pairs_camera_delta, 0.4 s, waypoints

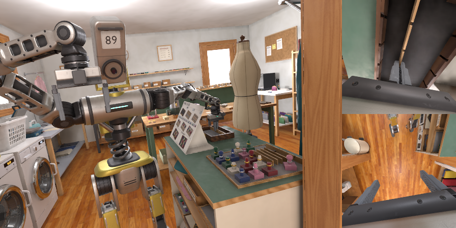R -241 -6 567, 12 98 17, 90 -19 41, 110. L 336 112 1490, 10 95 29, -97 16 -21, 3. Base. Camera 447, -12 -98 -17

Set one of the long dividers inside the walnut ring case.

R: position x=+1 y=+0 z=+0 | L: position x=+0 y=+4 z=+2 rotation rx=+0.0 ry=+0.0 rz=+0.0 grip=-3 | base forward=+0 left=+0 turn_left=+0.0
